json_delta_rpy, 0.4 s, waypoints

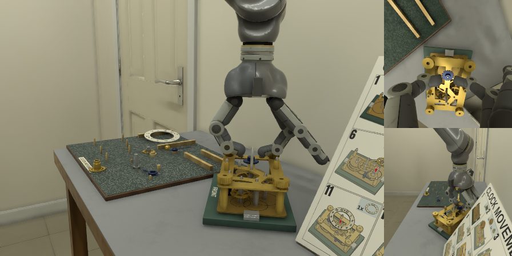R 643 36 79, -1 0 -100, 82 -57 -1, 23, tips 0 -24 158, 30 122 159, 0 22 160, -30 122 159. Base. Camera 267 -438 267, 45 86 -22, 89 -46 1

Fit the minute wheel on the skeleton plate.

{"arm": {"position": {"x": -13.7, "y": 47.6, "z": 32.3}, "rotation": {"roll": -0.2, "pitch": 0.1, "yaw": -2.8}, "thumb": {"thumb_x": 0.0, "thumb_y": 0.2, "thumb_z": 0.1}, "index": {"index_x": 0.0, "index_y": 2.4, "index_z": -1.8}, "middle": {"middle_x": 0.0, "middle_y": -0.1, "middle_z": -0.1}, "ring": {"ring_x": 0.0, "ring_y": 2.7, "ring_z": -2.4}}, "base": {"forward": 0.1, "left": 0.0, "turn_left": 0.0}}
